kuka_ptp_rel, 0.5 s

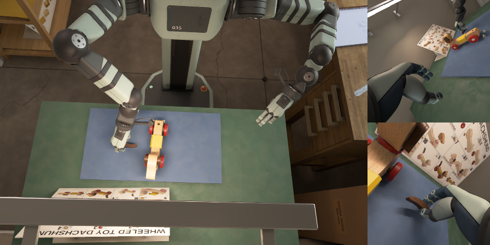R joints 113 26 40 111 58 27 16, 504 -227 50, -4 -3 -100, 90 -44 -2, 10, tips 12 28 105, 20 50 105, 5 52 105, -8 34 51. L joints 145 102 43 126 46 -8 -98, 426 288 184, 24 -24 -94, -72 61 -33, 42, tips 13 -12 105, 20 -67 105, 6 -66 105, -8 -34 56. Torso joints 791. Base. Camera 752 -54 1065, -32 6 -95, -1 100 6

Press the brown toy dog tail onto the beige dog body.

R: PTP_REL {A1 1.34, A2 25.89, A3 -2.40, A4 14.38, A5 -34.20, A6 6.83, A7 -28.07}
R: GRIP(0.0)
R: SET_ring({ring_x 0.0, ring_y 1.0, ring_z -3.1})
L: PTP_REL {A1 -0.01, A2 -0.08, A3 -0.05, A4 -0.27, A5 -0.06, A6 -0.19, A7 -0.09}
L: GRIP(42.1)
